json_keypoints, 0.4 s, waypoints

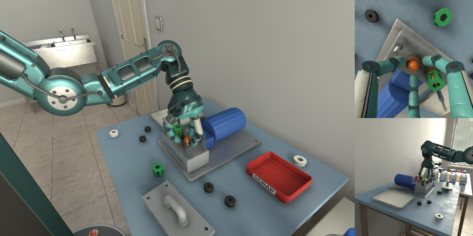R 451 305 91, 0 0 -100, -82 57 0, 41, tips 0 -29 153, 24 14 153, -25 14 153. Base. Camera 591 -112 435, -32 79 -52, 94 33 -6
{"arm": {"points": [451.3, 305.2, 210.8, 476.0, 287.8, 90.8, 426.4, 322.5, 90.8], "thumb": [0.0, -28.6, 152.6], "index": [24.4, 14.1, 152.7], "middle": [-25.0, 14.4, 152.8]}, "base": [0.0, 0.0, 0.000]}

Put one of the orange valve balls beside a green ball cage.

{"arm": {"points": [451.2, 304.8, 210.6, 471.4, 290.7, 90.6, 430.9, 319.0, 90.6], "thumb": [0.0, -23.6, 152.6], "index": [19.4, 11.1, 152.7], "middle": [-20.0, 11.4, 152.8]}}
